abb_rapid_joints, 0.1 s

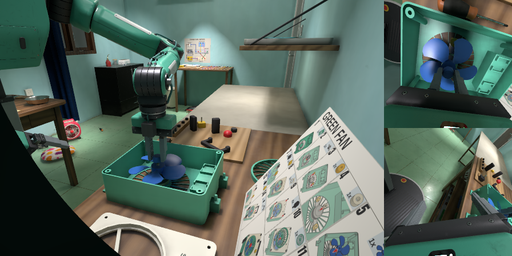R joints -21 6 -17 126 -126 91 -121, 268 -3 863, -13 81 -57, 60 52 61, 110. L joints 56 39 -80 105 61 -84 169, 516 160 856, 1 0 -100, 97 25 0, 27. Torso joints 728. Base. Camera 864 -255 1153, -46 81 -37, 87 49 -1
T_ROB_R: MoveAbsJ [-20.6,5.8,-17.2,125.9,-126.3,91.4,-121.0], vmax, fine, tool0;
T_ROB_R: g_MoveTo 110.0;
T_ROB_L: MoveAbsJ [55.8,38.8,-80.3,104.5,61.1,-84.5,169.4], vmax, fine, tool0;
T_ROB_L: g_MoveTo 26.9;
Set_torso [728.1];
Set_base [0.0,0.0,0.0];

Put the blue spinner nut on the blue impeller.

T_ROB_L: MoveAbsJ [55.9,38.5,-80.4,104.1,61.3,-84.8,169.3], vmax, fine, tool0;
T_ROB_L: g_MoveTo 0.0;
